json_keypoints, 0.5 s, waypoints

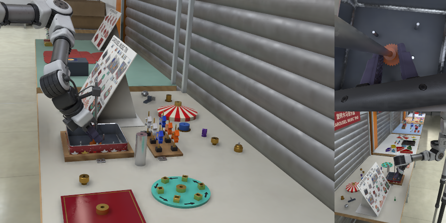R 632 -69 29, 53 20 -82, 35 -94 0, 25. Base. Camera 483 -1223 509, 29 90 -31, 96 -29 7
{"arm": {"points": [568.4, -92.9, 128.3, 624.3, -48.1, 29.4, 640.1, -90.0, 29.6]}, "base": [0.0, 0.0, 0.000]}

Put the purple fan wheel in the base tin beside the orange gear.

{"arm": {"points": [549.1, -123.4, 175.0, 602.6, -77.2, 75.5, 620.0, -118.4, 75.7]}, "base": [-0.1, 0.2, 0.000]}
